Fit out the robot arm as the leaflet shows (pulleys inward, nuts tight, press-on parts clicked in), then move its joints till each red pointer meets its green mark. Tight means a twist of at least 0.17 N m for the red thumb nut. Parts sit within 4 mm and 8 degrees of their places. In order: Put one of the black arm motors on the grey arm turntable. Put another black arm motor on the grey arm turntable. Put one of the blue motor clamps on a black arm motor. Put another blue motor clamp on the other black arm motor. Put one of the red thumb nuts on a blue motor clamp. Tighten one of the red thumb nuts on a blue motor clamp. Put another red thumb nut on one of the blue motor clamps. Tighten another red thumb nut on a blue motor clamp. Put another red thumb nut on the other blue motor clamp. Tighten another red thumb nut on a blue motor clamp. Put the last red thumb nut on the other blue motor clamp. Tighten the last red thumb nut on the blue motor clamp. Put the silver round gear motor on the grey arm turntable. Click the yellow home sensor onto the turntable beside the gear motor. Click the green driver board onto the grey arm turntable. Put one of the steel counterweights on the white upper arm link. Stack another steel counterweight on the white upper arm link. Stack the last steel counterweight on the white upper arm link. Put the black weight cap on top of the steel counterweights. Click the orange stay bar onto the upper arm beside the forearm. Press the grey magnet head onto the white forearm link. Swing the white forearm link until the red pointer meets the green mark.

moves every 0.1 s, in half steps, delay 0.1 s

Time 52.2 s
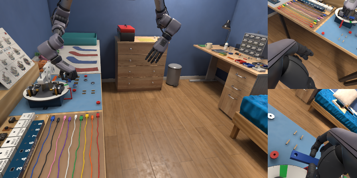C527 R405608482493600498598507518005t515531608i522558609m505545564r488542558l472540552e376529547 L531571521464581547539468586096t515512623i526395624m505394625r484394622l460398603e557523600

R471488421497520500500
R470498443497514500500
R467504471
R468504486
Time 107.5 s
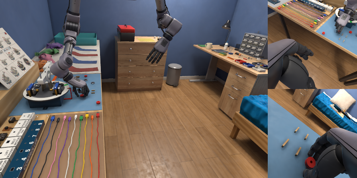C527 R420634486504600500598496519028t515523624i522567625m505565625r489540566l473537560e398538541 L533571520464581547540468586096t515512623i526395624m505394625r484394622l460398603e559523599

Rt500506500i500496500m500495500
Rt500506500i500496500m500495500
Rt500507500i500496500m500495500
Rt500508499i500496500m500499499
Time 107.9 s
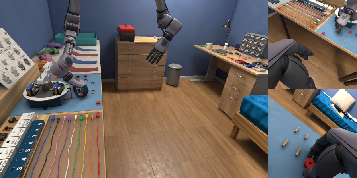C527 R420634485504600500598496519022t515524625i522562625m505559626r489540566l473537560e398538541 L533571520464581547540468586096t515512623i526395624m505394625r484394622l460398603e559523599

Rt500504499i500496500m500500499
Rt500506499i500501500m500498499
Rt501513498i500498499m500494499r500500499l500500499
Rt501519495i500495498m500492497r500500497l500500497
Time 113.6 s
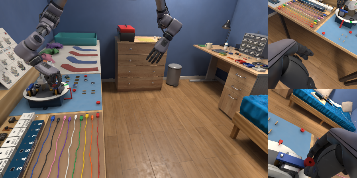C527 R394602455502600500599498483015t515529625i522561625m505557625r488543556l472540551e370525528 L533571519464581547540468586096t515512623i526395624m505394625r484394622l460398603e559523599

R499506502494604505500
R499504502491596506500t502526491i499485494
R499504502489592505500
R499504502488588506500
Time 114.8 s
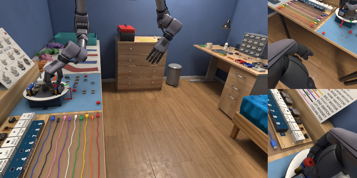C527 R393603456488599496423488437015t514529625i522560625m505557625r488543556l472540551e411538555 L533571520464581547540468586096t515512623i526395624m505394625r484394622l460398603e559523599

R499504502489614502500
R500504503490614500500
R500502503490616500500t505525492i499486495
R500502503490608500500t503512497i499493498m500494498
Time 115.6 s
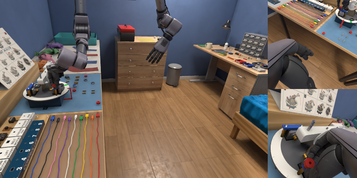C527 R394603456487599500428490569019t512526625i522561625m505558626r488543556l472540551e421540518 L533571519464581547540468586096t515512623i526395624m505394625r484394622l460398603e559523599

R499502502t501499500i500502500m500501500
Rt501496500i500505500m500506500r500499501l500500501
Rt502495499i501506500m500510500r500498505l500499504
Rr500499505l500499505
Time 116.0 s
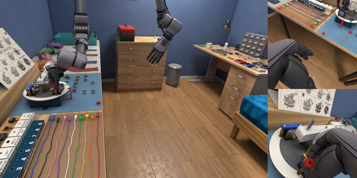C527 R394603457487599501429490570025t513523625i522565625m505562625r488543556l472540551e421540517 L533571520464581547540468586096t515512623i526395624m505394625r484394622l460398603e559523599

R500500500500498500500t501500500r500499505
R500496497502478501500t501503500i500501500r500499505l500499504
R501494496506448502500r500499505l500499504
R502496497509420501500r500499504l500499503
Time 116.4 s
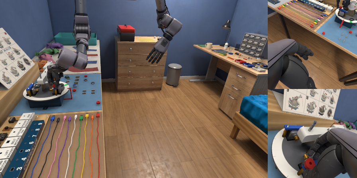C527 R393602456486599500421489560031t515523624i522568625m505569625r489541563l473538557e422540519 L533571519464581547540468586096t515512623i526395624m505394625r484394622l460398603e559523599

R501498498510404503500t500501500
R502500501510396503500
R502500501510392503500l500500501
R503500502509394501500
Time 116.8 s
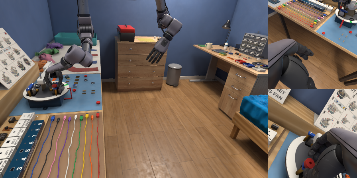C527 R394602456485599499401485501029t515524624i522568625m505569625r489540566l473538559e423541536 L533571520464581547540468586096t515512623i526395624m505394625r484394622l460398603e559523598

R502500501510394500500
R500500503510394500500
R500500503509394501500
R500500503509394501500
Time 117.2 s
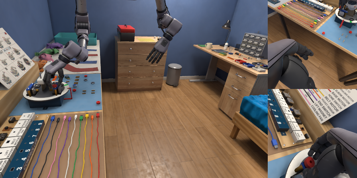C527 R394602456487599496440489421029t515524624i522568625m505569625r489540566l473538560e413538555 L533571520464581547540468586096t515512623i526395624m505394625r484394622l460398603e559523598

R499498502508398499500
R497496500508398499500
R497498500510402500500
R500498500511402498500
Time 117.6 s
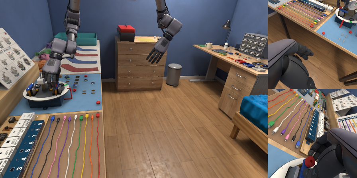C527 R394602457489599494512495401029t515524624i522568625m505569625r489540566l473538560e393533561 L533571520464581547540468586096t515512623i526395624m505394625r484394622l460398603e559523599

R500498500511402498500
R498498499511402498500
R498498499513396499500
R498496499513394499500t500502500i500499500m500497500
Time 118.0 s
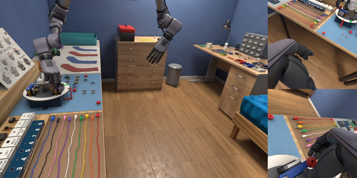C527 R394603457491599495576504435029t515524624i522568625m505569625r489540566l473538560e372525550 L533571520464581547540468586096t515512623i526395624m505394625r484394622l460398603e559523599

R498496499514392498500t500505500i500496500m500495500
R500496497514396498500m500495500
R500500497513410499500t500504500i500496500m500500499
R500504500510436500500t500504500i500496500m500501499
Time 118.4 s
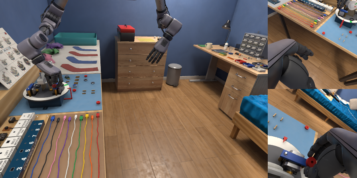C527 R393602456493600497599507508022t515529624i522565625m505566626r489540566l473538560e371526531 L533571520464581547540468586096t515512623i526395624m505394625r484394622l460398603e559523599

R500502503503500500500t500503499i500499500m500497499l500500499
R502500501496556499500t501512496i500495498m500491498r500500498l500500498
R500502503491588499500t502522492i499491497m500487496r500500497l500500497
R502500501490604497500t503522492i499490497m500487495
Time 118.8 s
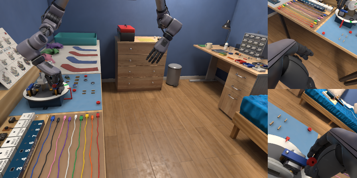C527 R394603457493600498600507497017t515532623i522563625m505565625r489540565l473538558e372527529 L533571520464581547540468586096t515512623i526395624m505394625r484394622l460398603e559523599

R501500498487608498500t502521492i499490497m500487495r500500497l500500498
R501500498487606498500m500486495r500500497l500500498
R501498498487602498500t502519493l500500498
R500500497487598501500m500486494r500500497l500500498
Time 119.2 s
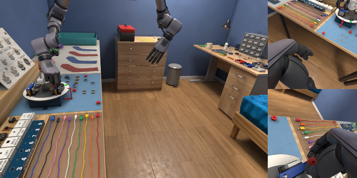C527 R394603457493600496567502426015t515534623i522562625m505565626r489540561l473538556e371525548 L533571520464581547540468586096t515512623i526395624m505394625r484394622l460398603e559523599

R500500497487598501500t502517494l500501498
R498498499487598501500t501516495i499491497m500487494r500501497l500501498
R497500500489598502500t501515495l500501498
R497500500489600502500t500514495r500501498l500501498
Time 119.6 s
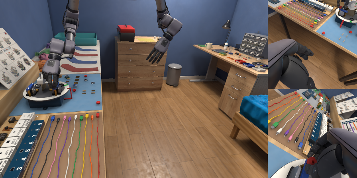C527 R395603456491599495509495400015t516534623i522563625m505565626r488541558l473539553e391532560 L533571520464581547540468586096t515512623i526395624m505394625r484394622l460398603e559523599

R497498500489604502500t500513496i499491497r500501498
R494498501489606502500l500501499
R494498501489608502500t500514496i499490497r500501499l500501499
R493498502489608502500t500515495
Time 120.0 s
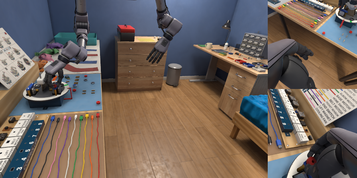C527 R395603455488599496430488430016t516534623i522564625m505565626r488542556l472540551e411538556 L533571519464581547540468586096t515512623i526395624m505394625r484394622l460398603e559523599

R495498504489610502500
R494498505490608503500
R494498505492608501500
R494498508492610501500t499513496i499492498m500490496
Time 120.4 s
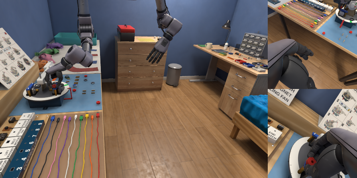C527 R394603455486599497401487504016t516533624i522563625m505564625r488543556l472540551e422541538 L533571519464581547540468586096t515512623i526395624m505394625r484394622l460398603e559523599

R496498509493598500500t500506498i500497499m500496498
R497498508494586501500t500501500i500501500m500501500
R498498506497558500500t500501500i500502500m500502500
R499500504502524501500t501502499i500503500
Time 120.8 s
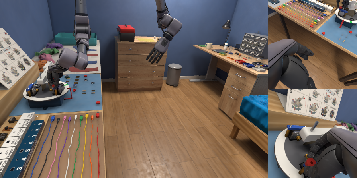C527 R394602455486599500425490566019t515529624i522562625m505563625r488543556l472540551e422540519 L533571519464581547540468586096t515512623i526395624m505394625r484394622l460398603e559523599

Rt501501499m500502500
Rt501501499i500503500m500503500
Rt500500499i500504500m500504500
R497498500501488498500
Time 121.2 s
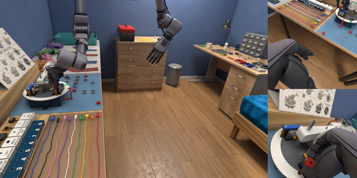C527 R394603456486599501429489570024t516527624i522566625m505567625r488543556l472540551e421540516 L533571520464581547540468586096t515512623i526395624m505394625r484394622l460398603e559523599

R498494499504458498500
R500494500507426500500
R503498502510402503500t500501500
R502500504510388503500
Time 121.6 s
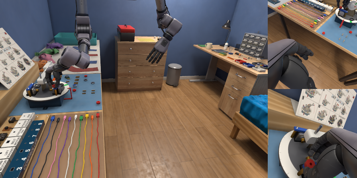C527 R393602455486599500408487536027t517527623i522568625m505569625r488543556l472540551e422541523 L533571519464581547540468586096t515512623i526395624m505394625r484394622l460398603e559523598

R502500504510386503500t500502500
R503500502510386503500
R500500503510384503500
R499500504510382500500t499502500
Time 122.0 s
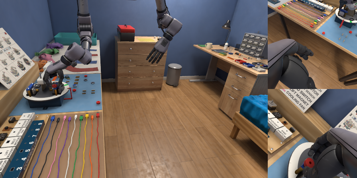C527 R394602456486599498408486463026t517527623i522568625m505569625r488543556l472540551e419541546 L533571520464581547540468586096t515512623i526395624m505394625r484394622l460398603e559523598

R500500503510386500500t499500500
R500498503510386500500
R499498502508392499500r500500501l500500501
R497498500508398499500t500498500r500499505l500499504
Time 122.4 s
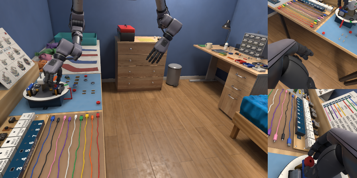C527 R394602457488599495480493402025t516528623i522568625m505569625r488543556l472540551e402535560 L533571520464581547540468586096t515512623i526395624m505394625r484394622l460398603e559523598

R498498499508402499500l501498505
R500498500508404499500r500499505
R500498500511400498500t499498501r500499505l500499504
R498496499513398499500r500499504l500499503
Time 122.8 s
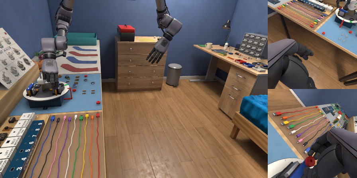C527 R394602457491599494552500414027t516526623i522569625m505569625r488541561l473538556e379528557 L533571520464581547540468586096t515512623i526395624m505394625r484394622l460398603e559523599

R498496499513394499500t499501500i500501500m500497500r500499504l500499503
R498496499514388498500t500505500m500495500
R500498497514390498500l500500501
R501500498511404498500i500501501m500501500
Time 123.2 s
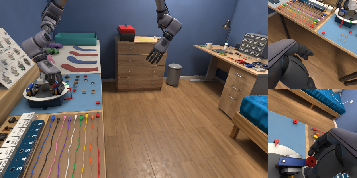C527 R393602457492600496595506469027t515527624i522569625m505568625r489540566l473537559e368524538 L533571520464581547540468586096t515512623i526395624m505394625r484394622l460398603e559523599

R503504502508446499500t500503500
R500502503501516498500t500504499i500498500m500497499
R499502502496570499500t501513496i499492498m500490497r500500497l500500498
R500502503491600499500t502522492i499488496m500486495
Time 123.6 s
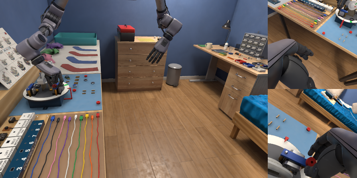C527 R393602457494600498600506497022t515531624i522569625m505567625r489540566l473538559e372527529 L533571519464581547540468586096t515512623i526395624m505394625r484394622l460398603e559523599

R503500502488612499500t503521492i499490497m500486495r500500497l500500497
R503500502487608498500t503521492m500486495r500500497
R503498500487606498500l500500498
R504498498487602498500t502519493i499491498r500500497l500500498
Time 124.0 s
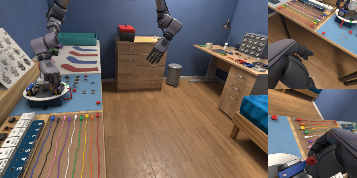C527 R394603457492600497574503433016t515534623i522565624m505566625r489540562l473538556e370524548 L533571520464581547540468586096t515512623i526395624m505394625r484394622l460398603e559523599

R502498497486598499500m500485494r500500497l500500498
R502498497487598501500
R501498496487600501500m500486494r500501497l500501498
R501498496487604501500
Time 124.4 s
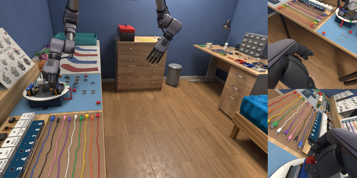C527 R394603457491599495508496400016t516535623i522566625m505565626r489540559l473538554e391532560 L533571520464581547540468586096t515512623i526395624m505394625r484394622l460398603e559523599

R498498496487610501500
R498498496486612502500t499516494i499492497m500487494r500501499l500501498
R495498496486616502500t499519493i499491497m500487494
R494496498487614501500r500502499
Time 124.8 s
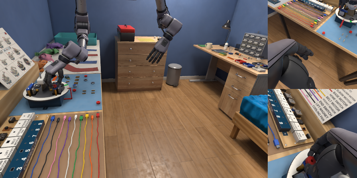C527 R395603456488599496424488436016t516534623i522565625m505565626r488542556l472539552e412538555 L533571520464581547540468586096t515512623i526395624m505394625r484394622l460398603e559523599

R491496498489614502500l500501499
R491496498490614503500m500486494
R492498501492614501500
R490498503493608500500t500510497i500496499m500493497
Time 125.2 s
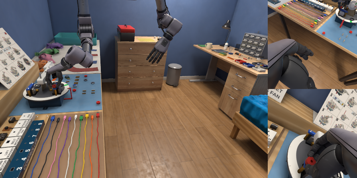C527 R395603455487599498401487506016t515534623i522565625m505564625r488543556l472540551e423541535 L533571519464581547540468586096t515512623i526395624m505394625r484394622l460398603e559523599

R491496506493592500500t500501500i500501500m500501500
R492496507497564500500t501500500
R495500504500530500500i500502500m500502500
Rt501503499i500502500m500502500
